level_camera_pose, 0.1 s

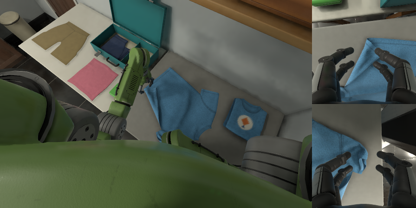R 64 698 27, 1 100 -1, -69 0 -72, 58, tips 19 -37 147, 18 37 147, -18 37 147, -18 -37 147. L -71 687 373, 0 100 0, 69 0 72, 46, tips 18 31 147, 18 -31 147, -18 -31 147, -18 31 147. Base. Camera 1564, 0 94 35, 100 0 0
R516675257501600499431500428058t500500500i500500500m500500500r500500500 L482672343500600500569500572046t500500500i500500500m500500500r500500500 B500500500

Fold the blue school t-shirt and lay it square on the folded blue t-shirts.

R516677257501600499431500428048t500504500i500496500m500496500r500504500
